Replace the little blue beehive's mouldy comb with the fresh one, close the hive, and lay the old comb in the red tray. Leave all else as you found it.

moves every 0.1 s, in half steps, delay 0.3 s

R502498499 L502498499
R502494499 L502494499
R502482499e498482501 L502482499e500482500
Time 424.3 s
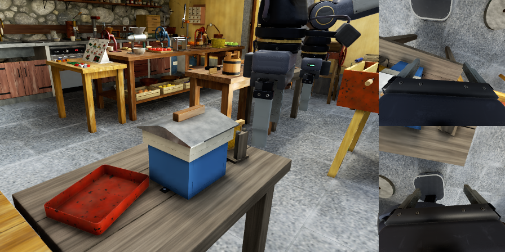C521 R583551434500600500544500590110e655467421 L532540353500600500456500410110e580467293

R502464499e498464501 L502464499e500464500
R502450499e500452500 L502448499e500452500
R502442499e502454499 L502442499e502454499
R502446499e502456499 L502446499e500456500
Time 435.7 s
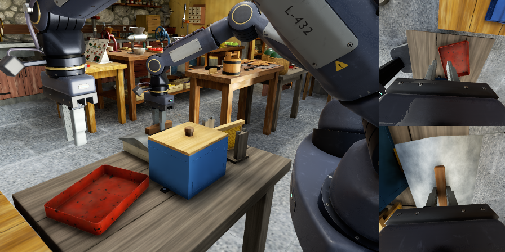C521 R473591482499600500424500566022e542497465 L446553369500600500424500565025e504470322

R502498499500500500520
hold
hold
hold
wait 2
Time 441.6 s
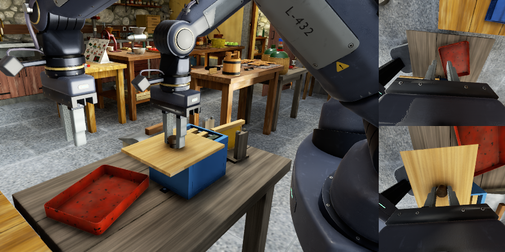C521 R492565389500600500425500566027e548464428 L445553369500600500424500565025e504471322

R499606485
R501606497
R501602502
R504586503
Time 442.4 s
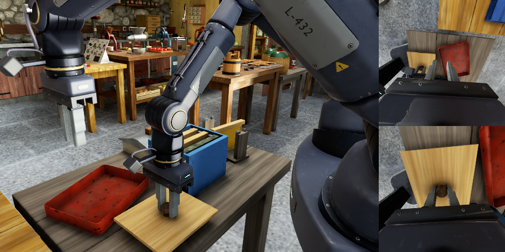C521 R489602377500600499424500565027e530485413 L445553369500600500424500565025e504471322

hold
hold
R503498501
R503500501500500500515
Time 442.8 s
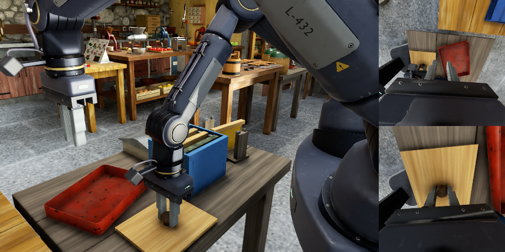C521 R489607377500600499424500565027e528489411 L445553369500600500424500565025e504471322

hold
hold
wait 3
R502496499
R502484499500502500500
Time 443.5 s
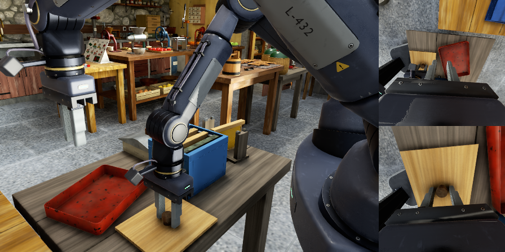C521 R489607377500600499424500565042e528489411 L445553369500600500424500565025e504471322

R503470501
R504444503500502500500
R504420503500504500500e526454523
R505400509e534444529
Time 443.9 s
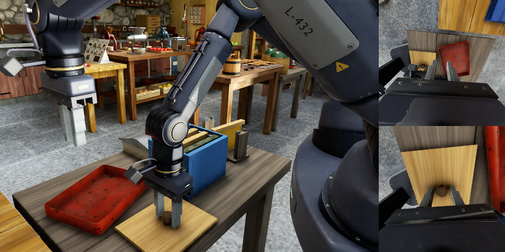C521 R489605377500600500425500566042e529489411 L445553369500600500424500565025e504471322

R510396519500504500500e540440533
R520402537500506500500e547438541
R530414556500506500500e552442550 L504498503
R539444577502504499500e551452557 L512500510
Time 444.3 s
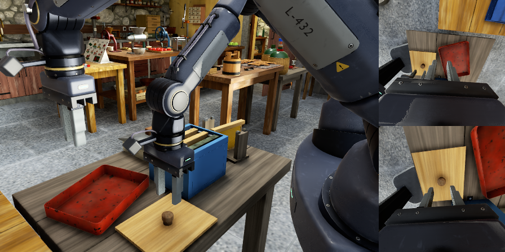C521 R489589378500600500426500567042e534480415 L445553369500600500424500565025e504471322

R546474591502504499500 L524502519
R549492601 L542506536
R549498601500502500500 L558510553
R549498601500502500500 L573512565
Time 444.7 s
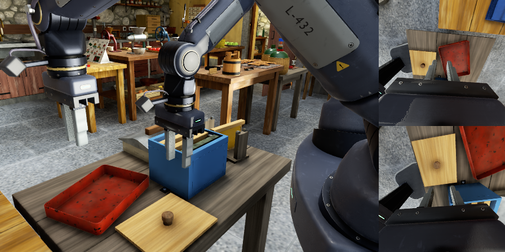C521 R496574391500600500428500570042e545467425 L447554370500600500424500565025e504470322

R551498600500504500500 L581512570
R551498600 L583514574
R550500602500502500500 L583514574
R550500602502502499500 L583516574
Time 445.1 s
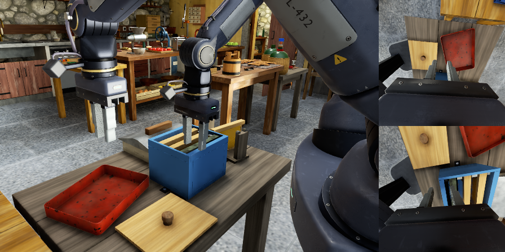C521 R505573411499600500430500571042e555461437 L459556381500600500424500565025e507468326

R550500602502504499500 L584514573
R550498598 L583514571
R549498601500504500500 L584514573
R549498601 L583516574
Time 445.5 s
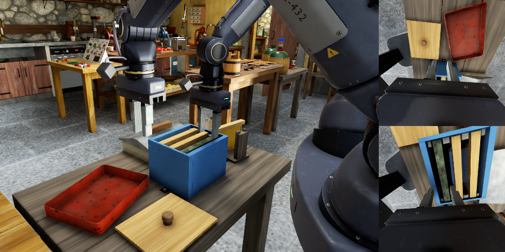C521 R516574432500600500431500573042e566458448 L475559396500600500424500565025e510466334

R548500599500502500500 L580516573
R550500598502502499500 L581520570
R549502596502504499500 L580526568
R544508586 L564536556
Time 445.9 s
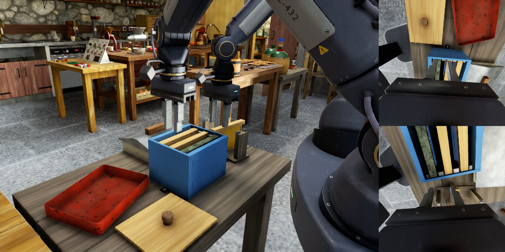C521 R525574453499600500433500574042e577457455 L492563411500600500424500565025e514466344

R534514572500502500500 L549544542
R521520543 L527540520500500500500
R509520518 L510528506
R504514503 L502514499
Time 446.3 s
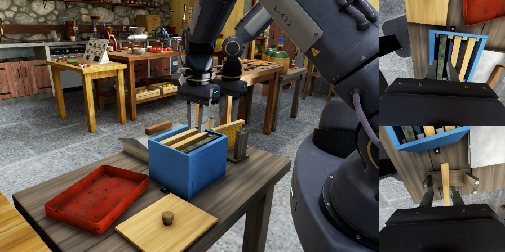C521 R535575472500600500434500575042e585457460 L507569425500600500424500565025e518469357

hold
hold
hold
hold
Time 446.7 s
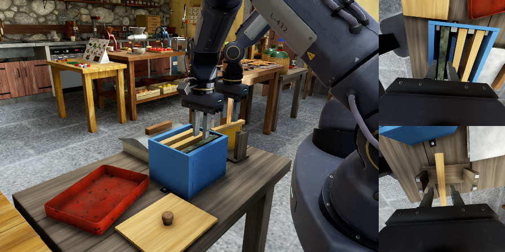C521 R537579477500600500434500575042e585459463 L509575427500600500424500565025e518472362

hold
R500498496 L500500496
R500496496
L498498496
hold
L501498497
hold
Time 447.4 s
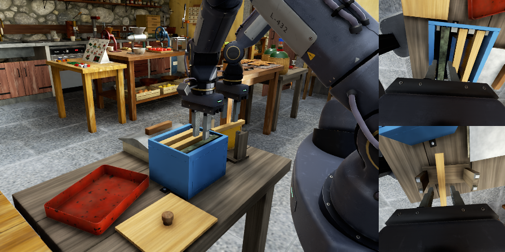C521 R537579476500600500434500575042e585459463 L509575426500600500424500565025e518472362

R501504497 L501504497
R501512497500502500500 L499514498
R499522498 L496524497
R499530498 L499530498
R499532498 L499528498
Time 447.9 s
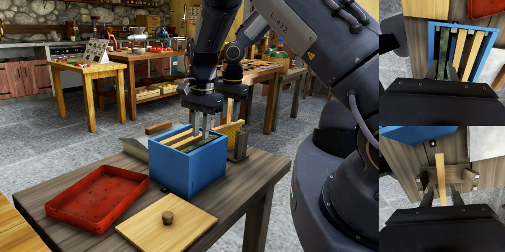C521 R537579476500600500434500575042e585459463 L509575426500600500424500565025e518472362

R502524499 L501524497
R502516499502500499460 L501518497502500499475
R501506497502500499460
R500502496500500500460 L501502497
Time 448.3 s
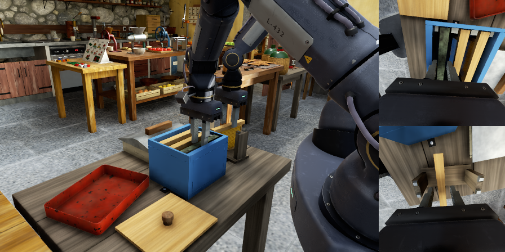C521 R536585476500600500435500576042e581462465 L508581426500600500424500565025e516475364

hold
R502498499501500502462
hold
R501498497500500500500
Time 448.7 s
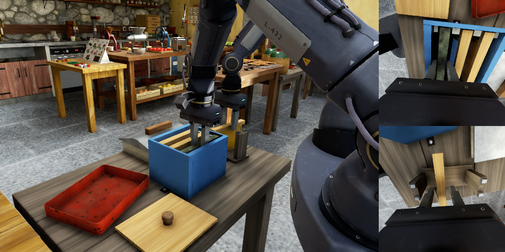C521 R536587476501600500435500576038e579463466 L508583426501600500424500565022e516476365

hold
hold
hold
R503486496 L502486499
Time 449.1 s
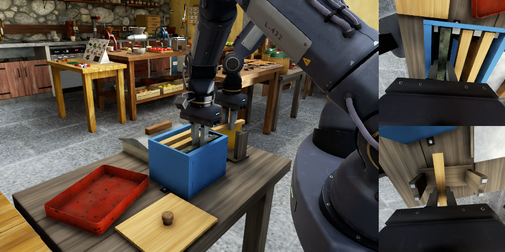C521 R536587476500600500435500576019e579463466 L508583426501600500424500565019e516476365

R503470496 L502470499
R501446497 L501446497
R502428499 L501428497
R502414499 L501420497
R501408497 L501418497
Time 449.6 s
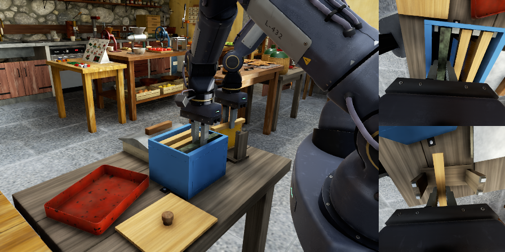C521 R536585476500600500435500576019e581462465 L508581426501600500424500565019e516475364

R501406497 L501416497
R497410495 L500420496
R488418477500498500500 L483430486500498500500
R475428454500496500500 L464442471500496500500
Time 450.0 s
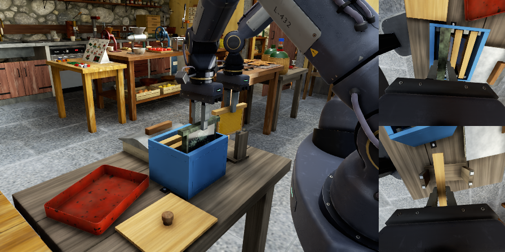C521 R537568476500600500435500576019e591455459 L508565426500600501424500565019e519468358

R464452429500494500500 L441466454500492500500
R456474414500492500500 L425484440500490500500
R452490406500492500500 L414498433498488501500
R448496403500492500500 L409502431498488501500
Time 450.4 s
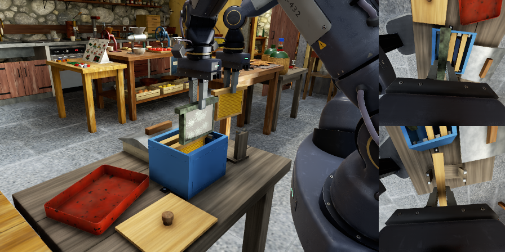C521 R534551472500600500434500575019e598451453 L505551424500600501423500564019e520463352

R451498404500492500500 L410504433500488500500
R451498404500492500500 L411504432501488502500
R449500400498492501500 L409506428501488502500
R450504407498492501500 L410506430500488500500
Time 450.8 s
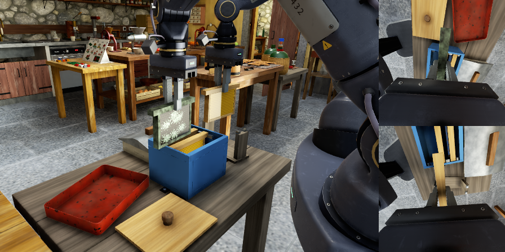C521 R525548456500600500431500572019e592451451 L490549413500600500419500559019e516463344

R457516421500494500500 L409504433500488500500
R469528437500494500500 L409504431498488501500
R483532464 L409504433499488503500
R494526485 L410504433500488500500
